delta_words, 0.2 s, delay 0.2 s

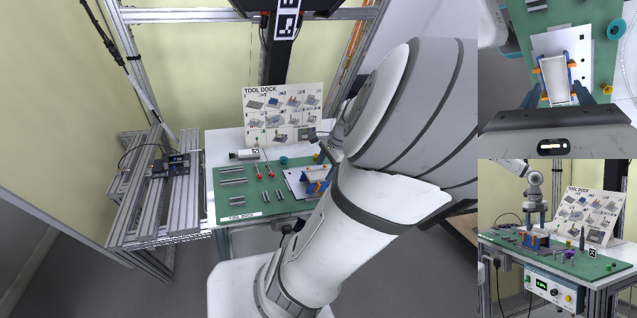R 314 445 406, 1 100 0, -9 0 100, 66. Camera 562, 0 69 72, 100 0 0

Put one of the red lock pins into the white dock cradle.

R left 58 up 1 away 14 cw 27 close 32
